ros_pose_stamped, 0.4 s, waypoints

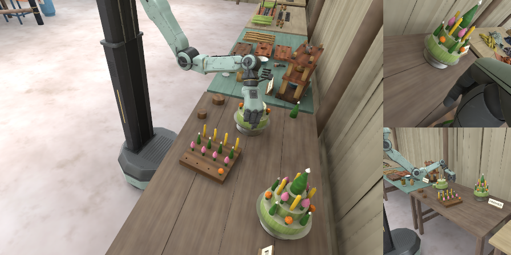R 753 -171 200, 0 -2 -100, 49 -87 2, 19, tips 19 29 149, 20 83 151, 8 53 89, -14 49 80. Base. Camera 864 -994 847, -34 67 -66, 88 47 2
pose: {position: {x: 0.7533, y: -0.1710, z: 0.2000}, orientation: {x: 0.967, y: 0.256, z: 0.000, w: 0.010}}
gripper: {position: 0.0193}
thumb: {thumb_x: 0.0193, thumb_y: 0.0293, thumb_z: 0.1491}
index: {index_x: 0.0204, index_y: 0.0830, index_z: 0.1505}
middle: {middle_x: 0.0078, middle_y: 0.0525, middle_z: 0.0890}
ring: {ring_x: -0.0135, ring_y: 0.0486, ring_z: 0.0796}
base: {forward: 0.0000, left: 0.0000, turn_left: 0.000}

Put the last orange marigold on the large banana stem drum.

pose: {position: {x: 0.7271, y: -0.3138, z: 0.1956}, orientation: {x: 0.942, y: 0.336, z: 0.000, w: 0.004}}
gripper: {position: 0.0194}
thumb: {thumb_x: 0.0195, thumb_y: 0.0291, thumb_z: 0.1491}
index: {index_x: 0.0203, index_y: 0.0826, index_z: 0.1505}
middle: {middle_x: 0.0077, middle_y: 0.0527, middle_z: 0.0893}
ring: {ring_x: -0.0135, ring_y: 0.0486, ring_z: 0.0797}
